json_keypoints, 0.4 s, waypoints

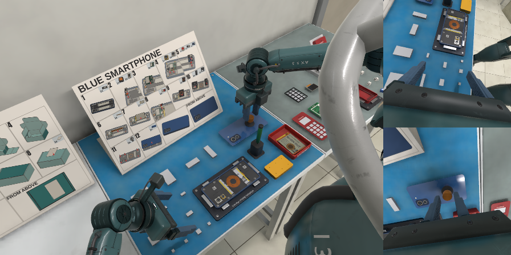R 443 -401 857, 0 0 -100, -25 -97 0, 32. L 403 9 867, -16 -62 -76, -97 26 0, 100. Base. Camera 151 191 1525, 46 -48 -75, -77 -64 -7
{"right": {"points": [443.1, -401.3, 977.2, 449.6, -376.1, 857.2, 436.5, -426.6, 857.2]}, "left": {"points": [422.6, 84.0, 958.7, 344.9, 24.6, 866.9, 460.8, -6.1, 867.0]}, "base": [0.0, 0.0, 0.000]}

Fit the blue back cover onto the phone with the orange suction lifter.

{"right": {"points": [443.3, -402.1, 946.4, 449.8, -377.1, 826.3, 436.8, -427.7, 826.5]}, "left": {"points": [422.8, 83.9, 958.7, 345.0, 24.6, 866.9, 460.9, -6.2, 866.9]}, "base": [0.1, 0.0, 0.000]}
